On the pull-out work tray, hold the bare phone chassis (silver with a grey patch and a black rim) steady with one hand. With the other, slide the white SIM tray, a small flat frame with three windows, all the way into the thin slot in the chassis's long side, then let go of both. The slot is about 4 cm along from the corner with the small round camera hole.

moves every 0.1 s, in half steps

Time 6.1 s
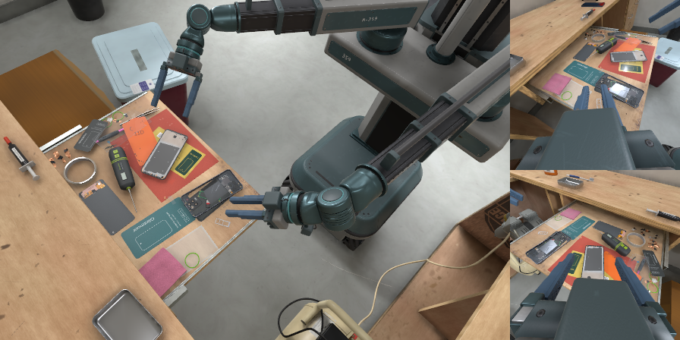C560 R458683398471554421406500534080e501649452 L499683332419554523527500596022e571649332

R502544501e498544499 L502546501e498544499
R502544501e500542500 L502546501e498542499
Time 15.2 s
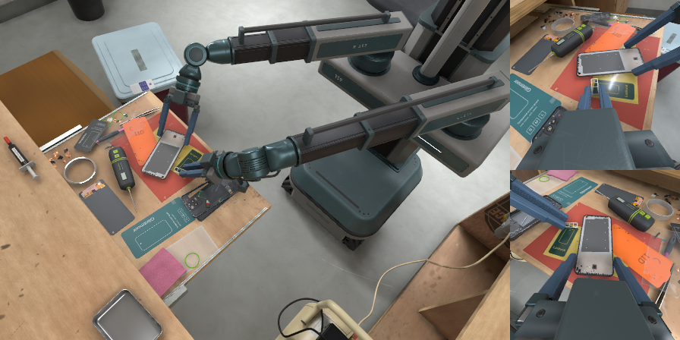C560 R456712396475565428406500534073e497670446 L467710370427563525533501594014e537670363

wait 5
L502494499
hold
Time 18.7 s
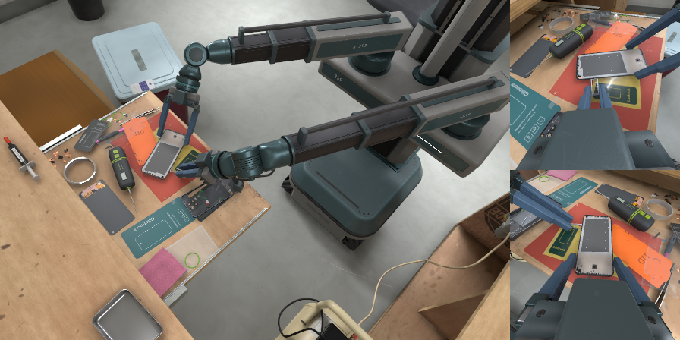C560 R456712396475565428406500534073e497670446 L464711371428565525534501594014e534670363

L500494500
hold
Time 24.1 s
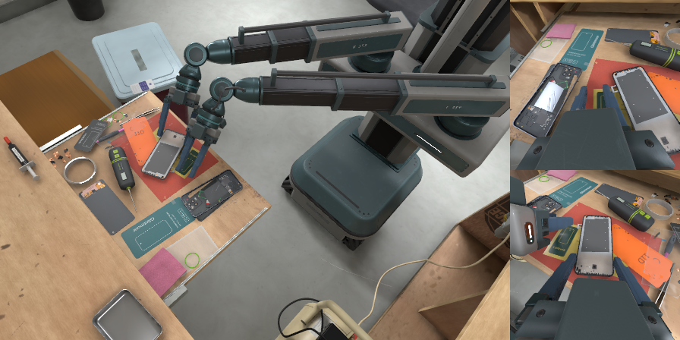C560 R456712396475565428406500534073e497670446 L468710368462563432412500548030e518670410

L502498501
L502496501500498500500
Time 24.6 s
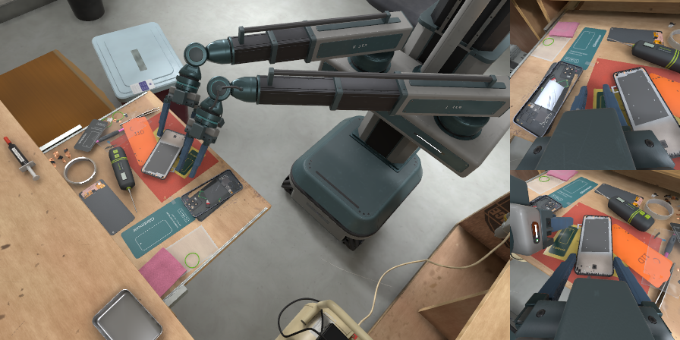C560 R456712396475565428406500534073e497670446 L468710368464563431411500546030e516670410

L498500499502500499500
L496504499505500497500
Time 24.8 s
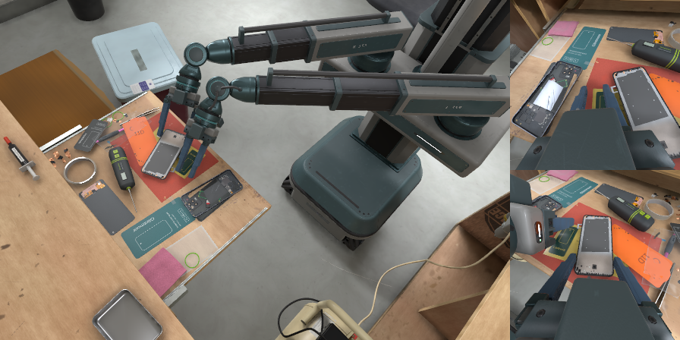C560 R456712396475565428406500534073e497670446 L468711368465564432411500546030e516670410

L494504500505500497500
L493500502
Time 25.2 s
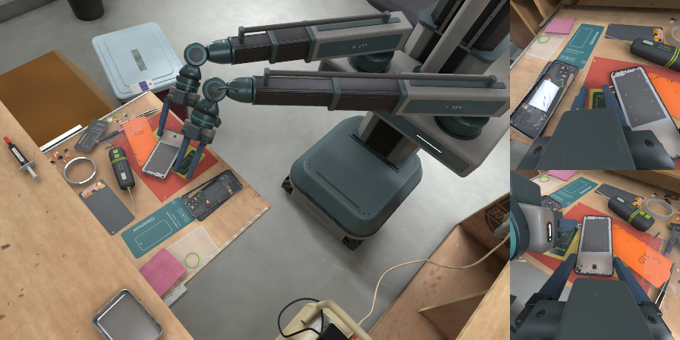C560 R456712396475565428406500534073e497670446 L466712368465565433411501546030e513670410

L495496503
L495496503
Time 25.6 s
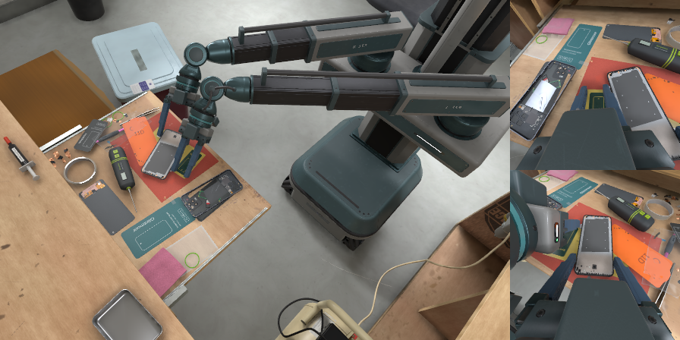C560 R456712396475565428406500534073e497670446 L464712369465565433411501546030e512670410

L495494503
L498496501
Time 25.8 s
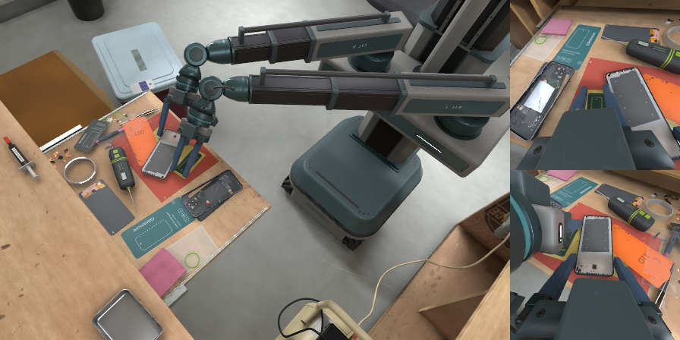C560 R456712396475565428406500534073e497670446 L464712369465565432411501546030e511670411

L498496501
hold
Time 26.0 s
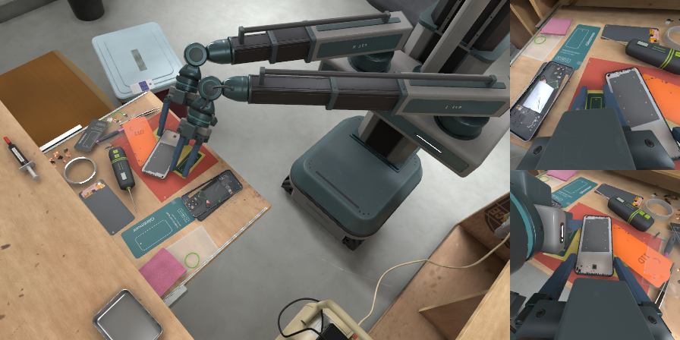C560 R456712396474565429406500534073e497670446 L463712369465565432411501546030e511670411

L499494502
L498494501
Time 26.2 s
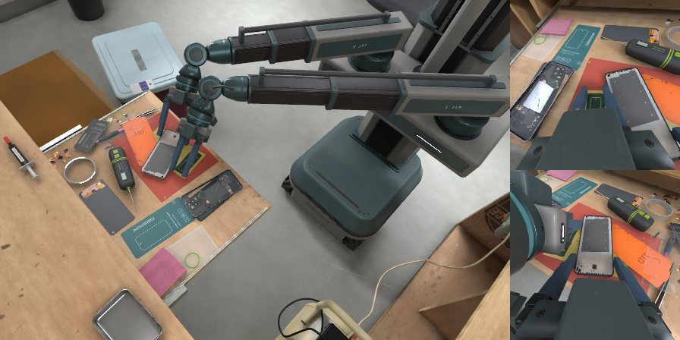C560 R456712396474565428406500534073e497670446 L463712369465565432411501546030e510670411

R502496501500500500500 L502496501
hold
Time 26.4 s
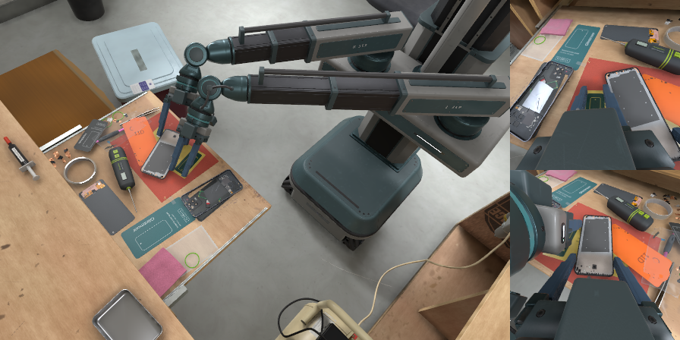C560 R456712396474565429406500535073e497670446 L463712369465565432411501546030e510670411

hold
hold
hold
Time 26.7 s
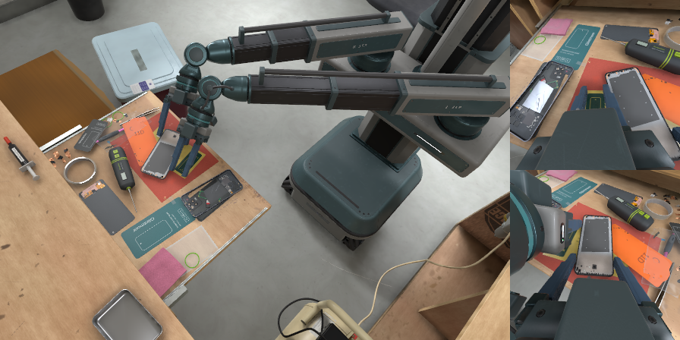C560 R456712396474565429406500534073e497670446 L463712369465565433411501546030e510670411

hold
L505496497
L510496494
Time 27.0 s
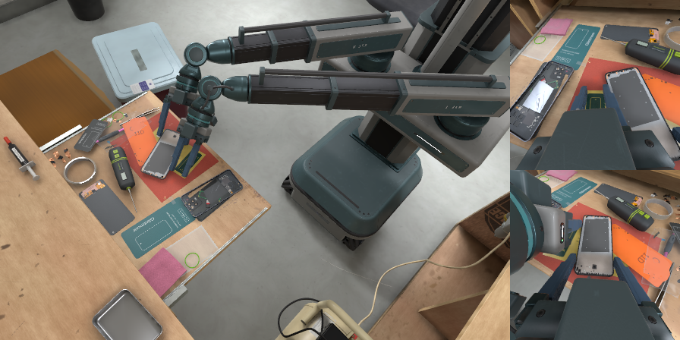C560 R456712396474565429406500534073e497670446 L463712369465565433411501546030e511670411

L514494493499500502500
L516492494
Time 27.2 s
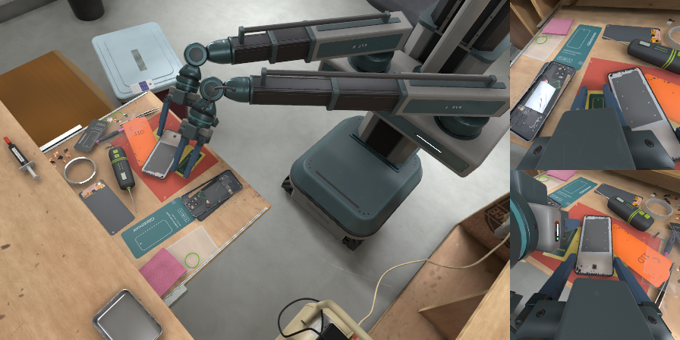C560 R456712396474565429406500534073e497670446 L465712368465565432411500546030e512670410

L512494495
hold
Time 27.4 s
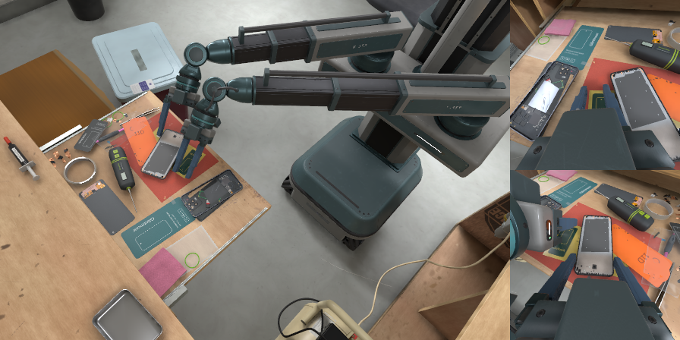C560 R456712396474565429406500534073e497670446 L466711368465565432411500546030e513670410

hold
L502494501
hold
R502496499500500500510 L502496501500500500500
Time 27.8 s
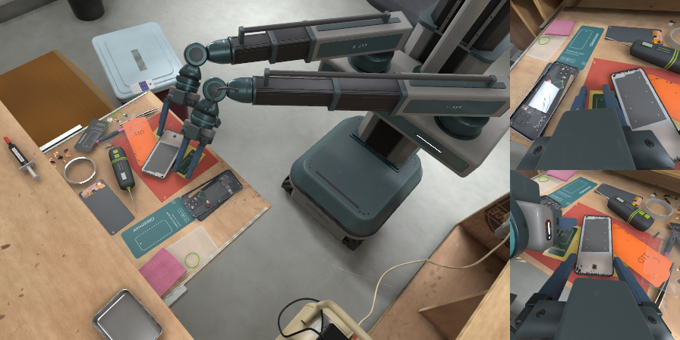C560 R456712396474565429406500534073e497670446 L466711368465564432411500546030e513670410

hold
hold
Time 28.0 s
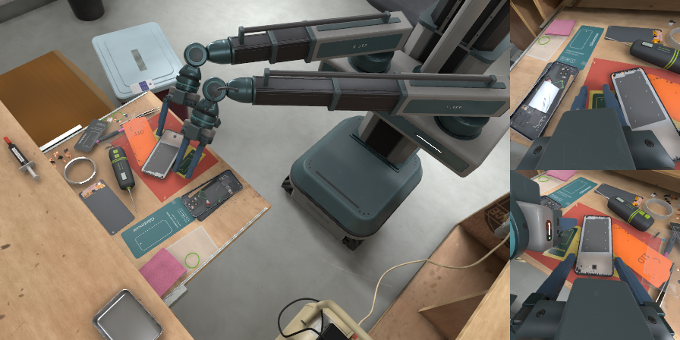C560 R456712396474565429406501534080e497670446 L466711368465564432411500546030e513670410

hold
R502494501 L504494499
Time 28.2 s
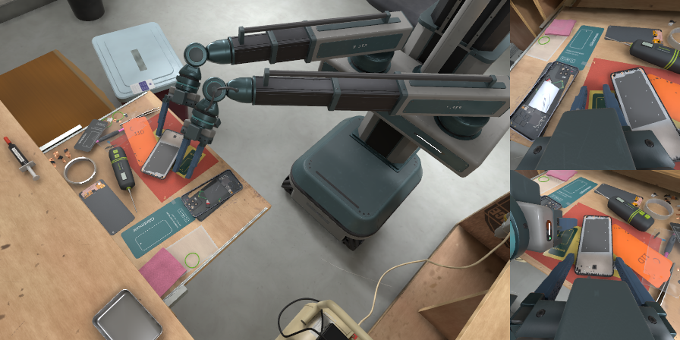C560 R456712396474565428406501534080e497670446 L466711368465564432411500546030e513670410

R502492501498500501500 L504492499498500501500
R502490501 L507490498
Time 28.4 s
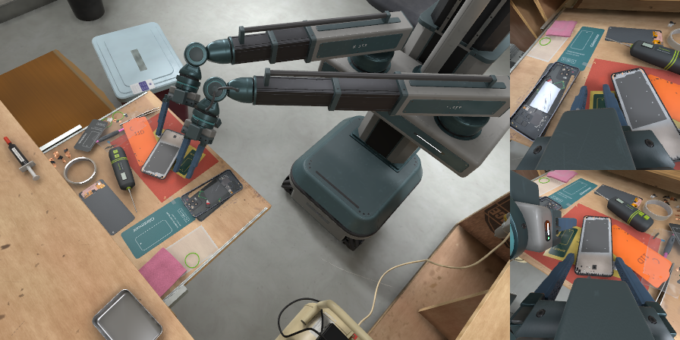C560 R456711396474564428406500534080e497670446 L466711367464564431411500546030e514670410

R502488501495500503500 L509488496496500501500
R503484503493500502500 L511486497495500503500
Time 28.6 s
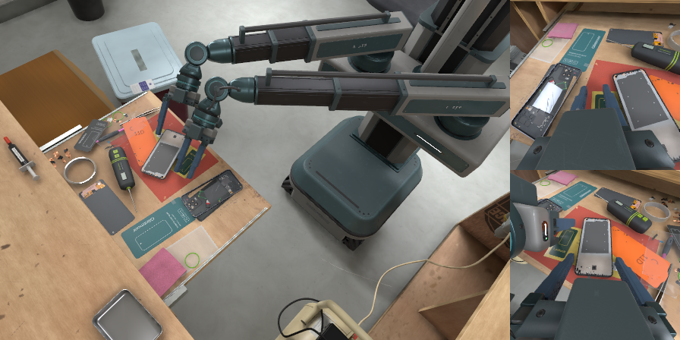C560 R456710396473563427406500534080e498670447 L467710367464562430411501546030e515670410

R505482505493500502500 L510482501493502504500
R507480512491500504500 L515478504490504506500
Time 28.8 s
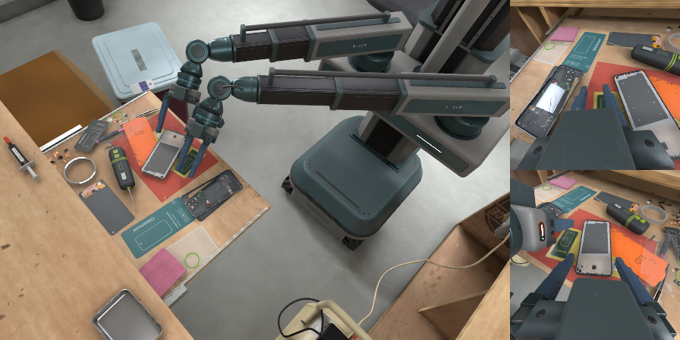C560 R457709397473560425406500534080e498670448 L468708367462560429412501547030e517670411

R510476523490500506500 L525476507490508506500
R514474533488500505500 L539474508490514506500
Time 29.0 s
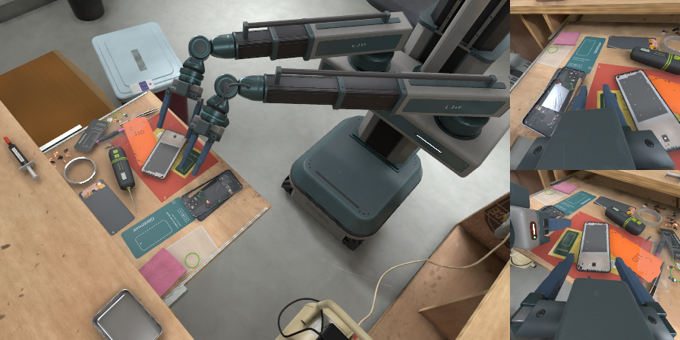C560 R458706400472557423406500534080e500670451 L471706368459556428414501550030e521670412

R518472542489500503500 L549474509490518508500
R519474546489500503500 L553474512490520508500
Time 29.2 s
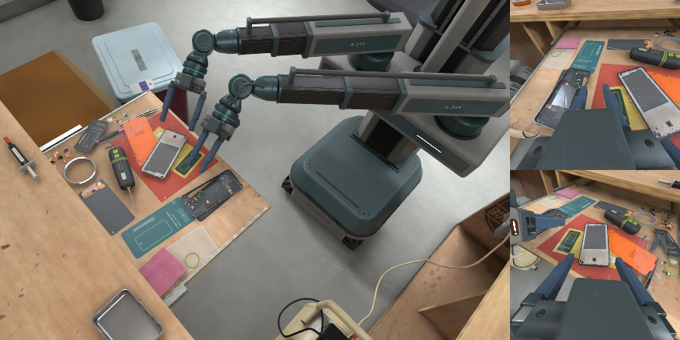C560 R460704405471553420406500534080e502670457 L477703369452552430418500557030e530670412

R518476548489500503500 L553476512492520506500
R518478542491500504500 L547480510495518505500
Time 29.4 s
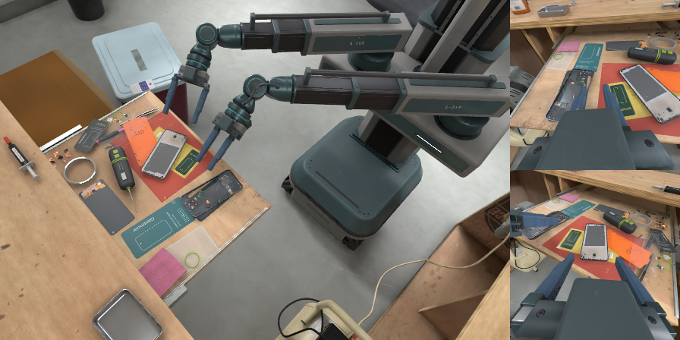C560 R461702410470549418406501534080e505670462 L482701370445549432422500563030e540670412

R515482531 L537484508495512505500
R509490519496500501500 L524488504497508503500
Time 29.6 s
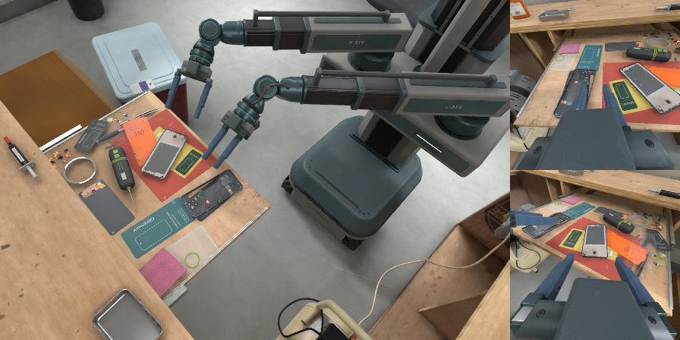C560 R463700413470547417406500534080e507670466 L486700371442547433425500566030e546670412

R504494509498500501500
hold
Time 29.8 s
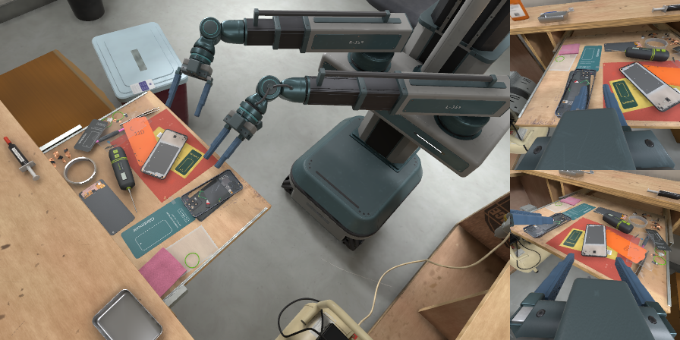C560 R463700414470547417406500534080e507670467 L486700371441547434425500567030e548670412

hold
hold
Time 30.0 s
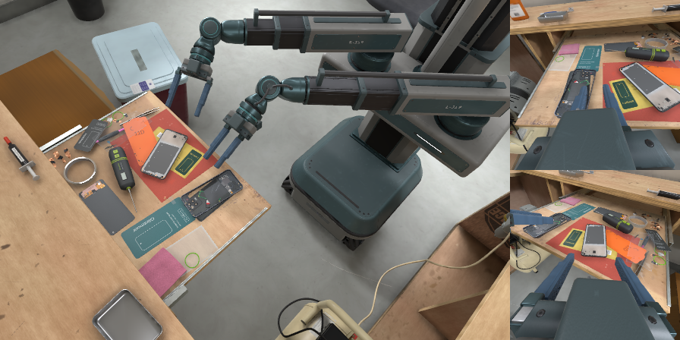C560 R463700414470547417406500534080e507670467 L486700371441547434425500567030e548670412

hold
hold
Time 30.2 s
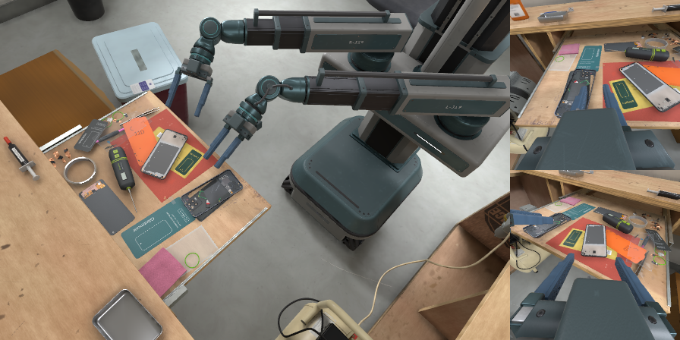C560 R463700414470547417406500534080e507670467 L486700371441547434425500566030e548670412

hold
hold
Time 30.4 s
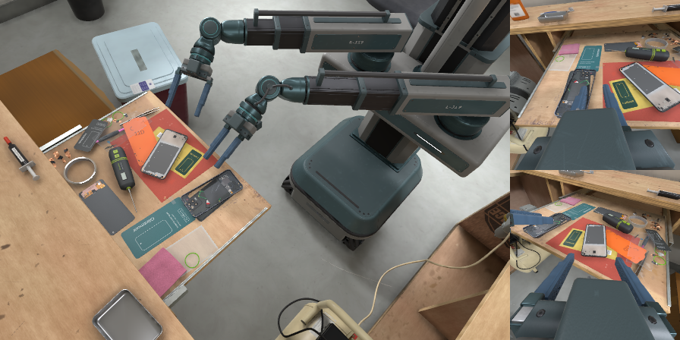C560 R463700414470547417406500534080e507670467 L486700371441547434425500566030e548670412

hold
hold
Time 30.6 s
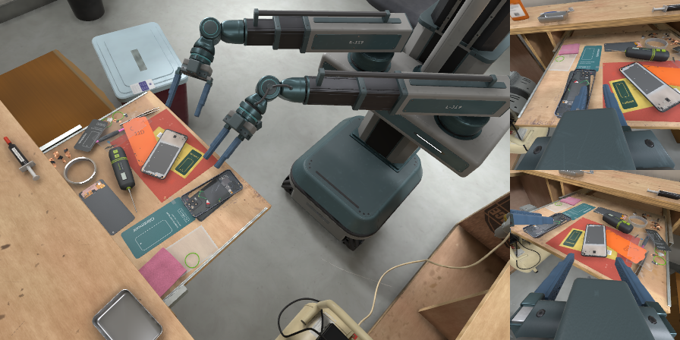C560 R463700414470547417406500534080e507670467 L486700371441547434425500566030e548670412

done
